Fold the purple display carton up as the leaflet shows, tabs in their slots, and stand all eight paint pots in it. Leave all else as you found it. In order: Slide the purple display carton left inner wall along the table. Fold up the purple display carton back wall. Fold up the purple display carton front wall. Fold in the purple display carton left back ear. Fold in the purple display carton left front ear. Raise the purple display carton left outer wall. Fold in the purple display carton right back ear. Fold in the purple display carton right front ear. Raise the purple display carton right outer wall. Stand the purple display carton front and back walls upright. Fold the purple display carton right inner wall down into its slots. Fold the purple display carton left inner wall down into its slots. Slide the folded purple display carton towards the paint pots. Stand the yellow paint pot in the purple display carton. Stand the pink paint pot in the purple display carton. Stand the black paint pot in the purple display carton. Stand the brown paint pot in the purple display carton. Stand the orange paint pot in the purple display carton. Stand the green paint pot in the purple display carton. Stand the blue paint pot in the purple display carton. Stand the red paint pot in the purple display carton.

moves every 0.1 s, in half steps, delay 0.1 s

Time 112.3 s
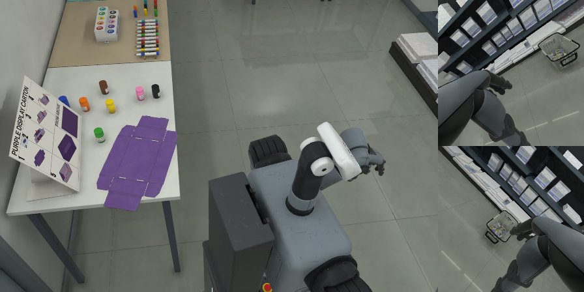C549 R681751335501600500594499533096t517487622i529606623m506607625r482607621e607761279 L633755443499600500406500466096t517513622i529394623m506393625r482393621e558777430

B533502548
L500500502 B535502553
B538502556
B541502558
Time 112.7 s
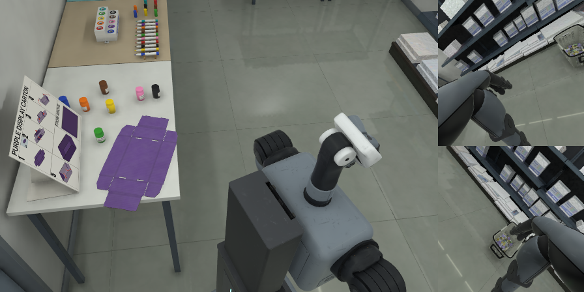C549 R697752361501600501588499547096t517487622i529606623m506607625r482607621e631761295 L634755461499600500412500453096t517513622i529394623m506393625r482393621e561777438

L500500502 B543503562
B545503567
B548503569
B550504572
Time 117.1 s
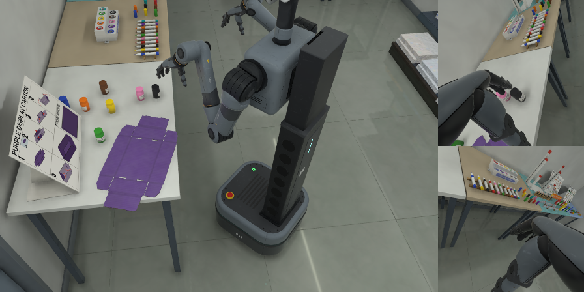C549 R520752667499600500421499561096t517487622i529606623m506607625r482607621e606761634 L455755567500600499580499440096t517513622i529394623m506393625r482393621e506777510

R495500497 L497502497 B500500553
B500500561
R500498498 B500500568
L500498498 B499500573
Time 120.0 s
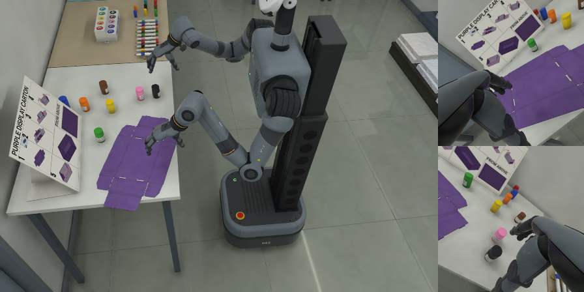C549 R440755582502600499400501495096t517487622i529606623m506607625r482607621e521762628 L453759471503600500600497505096t517513622i529394623m506393625r482393621e535774460

R493522406497510497500 L429520445503512497500
R491524404497510495500 L427522442502512498500
R490524401497510495500 L428526440502512498500
R490524401497510497500 L431532441502510498500
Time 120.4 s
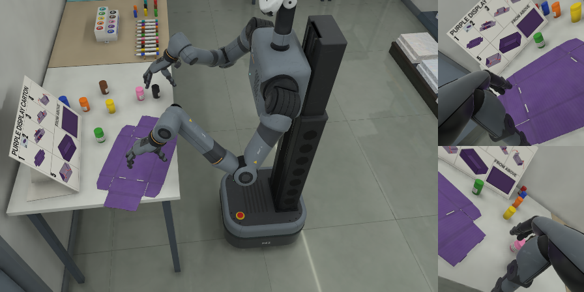C549 R439760561504600497400505503096t517487622i529606623m506607625r482607621e510763617 L438763458507600502600493496096t517513622i529394623m506393625r482393621e528769453

R493526404497510497500 L436542446502510498500
R493534406499508496500 L450560460503512497500
R493544414499508496500 L465570472502510498500
R495564433497510497500 L481548485502506500500
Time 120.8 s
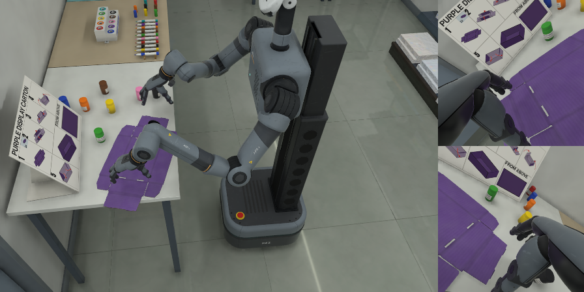C549 R437766540507600495401508510096t517487622i529606623m506607625r482607621e502763603 L425773447511599503599490487096t517513622i529394623m506393625r482393621e521764449

R496574454497510497500 L495518497
R499550477
R501516496
R502502500 L500500500
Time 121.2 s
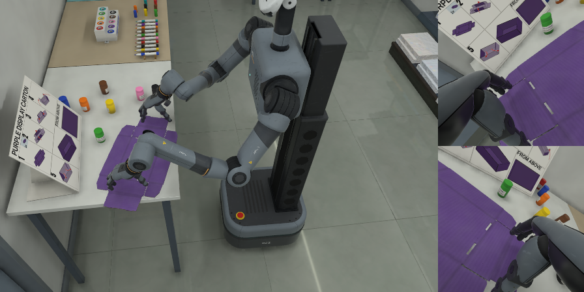C549 R436779529510599494402510516096t517487622i529606623m506607625r482607621e503765596 L423779445511599504598490484096t517513622i529394623m506393625r482393621e521764449

hold
R495502503 L497502497
R476508517 L484510490
R456516531500502500500e490490518 L467518482500502500500
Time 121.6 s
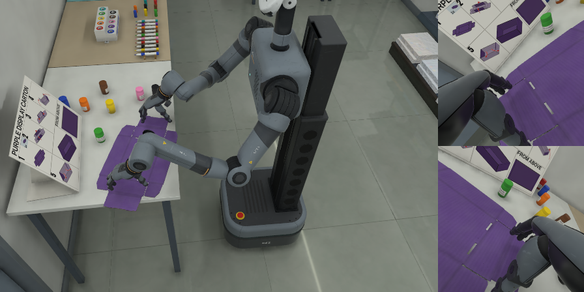C549 R436779529509599493402510516096t517487622i529606623m506607625r482607621e503766597 L422779445511599504598490484096t517513622i529394623m506393625r482393621e521764449

R446520537 L458524476
R444522538 L456524476
R444522538 L458522476
R451520536500502502500 L462520477498502502500
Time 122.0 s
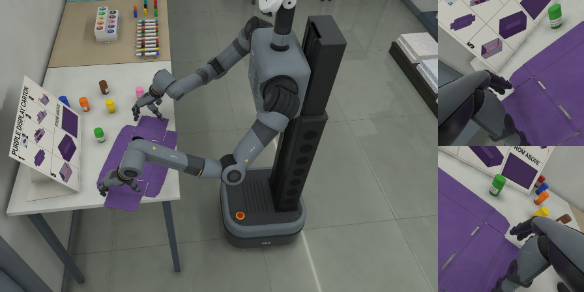C549 R425784536510599493402511517096t517487622i529606623m506607625r482607621e501763600 L414784440512599504598489483096t517513622i529394623m506393625r482393621e515759448

R470520522 L476522486
R490522508 L493524496
R502524500500500500500 L502522500
R504520499 L504520499
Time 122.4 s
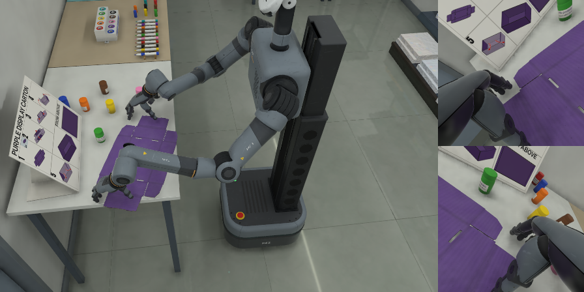C549 R418788541509599493402510517096t517487622i529606623m506607625r482607621e500763601 L409789437511599503598489482096t517513622i529394623m506393625r482393621e512756448

R502512500 L502512500
hold
hold
B499500500
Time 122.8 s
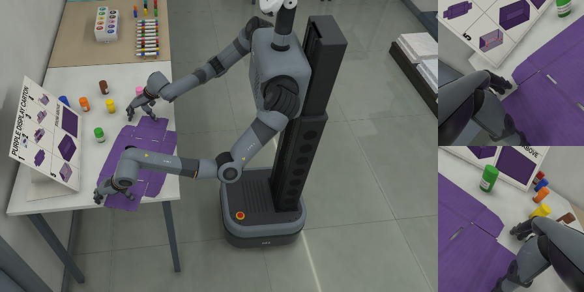C549 R418790541508599493402509517096t517487622i529606623m506607624r482607621e501763602 L410791437511599503598490482096t517513622i529394623m506393624r482393621e513757448

B490500498
B475500496
B461500495
Rm500494503 Lm500503501 B455500496
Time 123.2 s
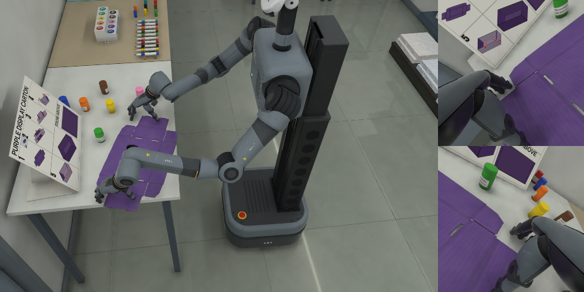C549 R422790543507600494402508518096t517487622i529606623m506612623r482607621e507763603 L412792439510599503598491481096t517513622i529394623m506390624r482393621e516757449

Rm500492503 Lm500504501 B457500496
Rm500492502 Lm500503501 B469500497
B486500500
Rm500495501 Lm500501500
